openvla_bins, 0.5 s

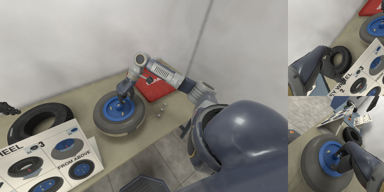R -93 28 618, 0 67 74, -84 40 -36, 18, tips 15 23 125, 15 70 126, 6 43 74, -10 40 66, -21 39 59. L -444 98 358, 0 67 74, 20 72 -66, 96, tips 15 12 123, 21 -106 124, 4 -106 125, -13 -107 122, -28 -104 102. Base. Camera 1455, 0 -67 -74

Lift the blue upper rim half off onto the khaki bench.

91 132 129 128 128 128 49 128 128 128 128 128 128 128 128 128 128 128 128 128 128 128 128 128 128 128 128 128 255 128 128 128 128 128 128 128 128 128 128 128 128 128 128 128 128 128 128
